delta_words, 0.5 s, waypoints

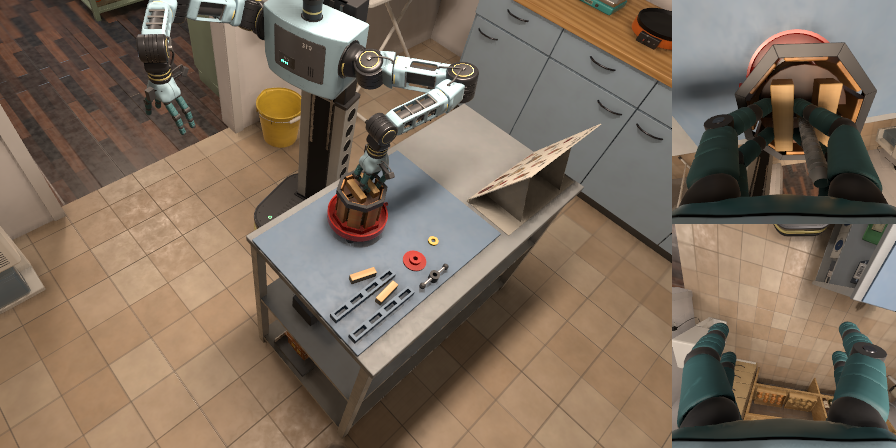R -388 944 1052, 0 100 0, 84 0 -55, 112, tips 19 -66 131, 19 66 131, -19 66 131, -19 -66 131. L 202 1088 978, 0 100 0, -88 0 -48, 16, tips 19 15 131, 19 -18 131, -19 -17 131, -19 16 131. Base. Camera 1285, 7 80 60, 100 -9 0

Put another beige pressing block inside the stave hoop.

R right 0 L down 5 tipaway 0 open 7t500505500i500495500m500495500r500505500 B500500500
